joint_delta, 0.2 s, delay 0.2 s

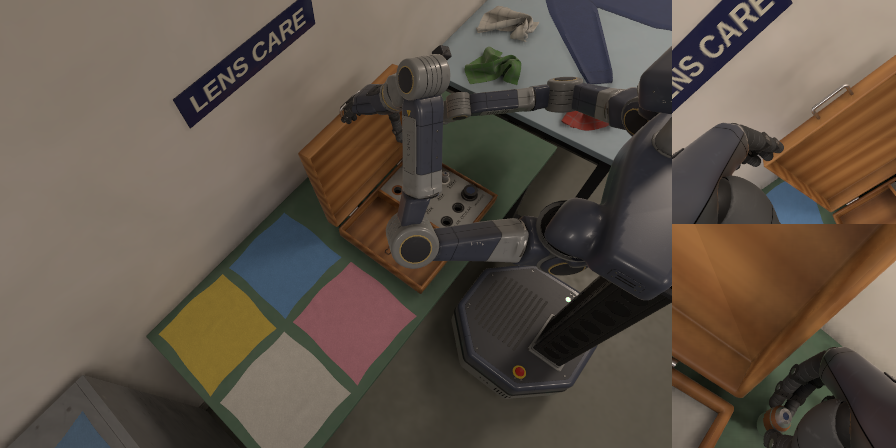R joints 23 57 -77 70 27 -64 49, 626 -94 32, 0 0 -100, 100 0 0, 17, tips 15 30 124, 24 62 125, 7 62 125, -10 40 62, -21 39 56. L joints 38 103 -36 78 66 -116 29, 519 244 486, 0 0 -100, -100 0 0, 96, tips 15 12 123, 21 -106 124, 4 -106 125, -13 -107 122, -28 -104 102. Torso joints 576. Base. Camera 104 732 1224, 39 -29 -87, -75 -66 -11

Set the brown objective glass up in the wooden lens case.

R501502501503502497499485t501511497i499494498m500495498r500500496l500501497 B500500500
